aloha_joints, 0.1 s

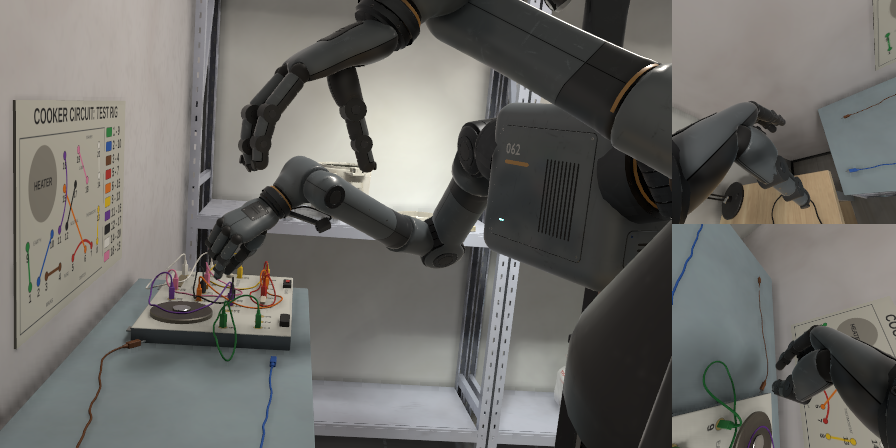R joints -13 41 6 133 33 -64 -22, 505 -364 165, 36 -33 -87, 80 58 11, 6, tips 16 31 124, 25 62 125, 6 44 75, -13 40 67. L joints 63 71 -31 124 71 -97 60, 547 183 416, 0 0 -100, -100 0 0, 96, tips 17 13 122, 29 -106 123, 6 -107 125, -18 -107 121. Torso joints 733. Base. Camera 769 811 468, -37 -91 -17, -93 36 8
[1.108, 1.232, -0.539, 2.171, 1.241, -1.696, 1.051, 1.00, 0.017, 0.013, 0.122, 0.029, -0.106, 0.123, 0.006, -0.107, 0.125, -0.018, -0.107, 0.121, -0.220, 0.719, 0.102, 2.327, 0.581, -1.124, -0.384, 0.06, 0.016, 0.031, 0.124, 0.025, 0.062, 0.125, 0.006, 0.044, 0.075, -0.013, 0.040, 0.067, 0.733, 0.000, 0.000, 0.000]

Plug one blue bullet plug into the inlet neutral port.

[1.108, 1.231, -0.540, 2.170, 1.241, -1.695, 1.051, 1.00, 0.017, 0.013, 0.122, 0.029, -0.106, 0.123, 0.006, -0.107, 0.125, -0.018, -0.107, 0.121, -0.011, 0.699, -0.081, 2.211, 0.375, -1.344, -0.139, 0.07, 0.017, 0.031, 0.124, 0.025, 0.062, 0.125, 0.006, 0.044, 0.075, -0.013, 0.040, 0.066, 0.733, 0.000, 0.000, 0.000]
